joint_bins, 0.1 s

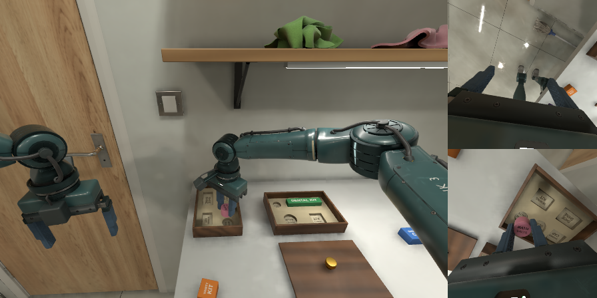R joints 98 26 -109 79 99 -75 -74, 538 -132 79, 2 1 -100, 82 57 2, 33. L joints 122 40 -125 103 -68 73 -128, 457 203 161, -1 0 -100, 0 -100 0, 110. Torso joints 402. Base. Camera 119 -21 509, 86 -21 -46, -24 -97 0

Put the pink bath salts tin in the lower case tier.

127 128 128 128 128 129 128 69 128 128 128 128 128 128 128 255 128 128 128 128
